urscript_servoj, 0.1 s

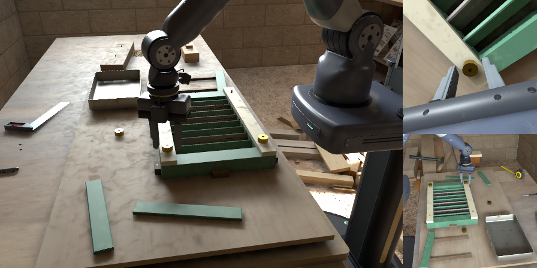R joints -13 51 81 0 48 124, 540 109 96, -1 0 -100, -93 36 1, 43. Torso joints 519. Base. Camera 564 835 520, -13 -87 -48, -99 15 0
servoj([-0.2216, 0.8868, 1.4189, 0.0030, 0.8426, 2.1625])
rq_move(155)
set_torso([0.519])
set_base([0.000, 0.000, 0.0000])

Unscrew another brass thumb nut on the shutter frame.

servoj([-0.2232, 0.8933, 1.4194, 0.0031, 0.8345, 2.1641])
set_base([0.000, 0.000, 0.0002])
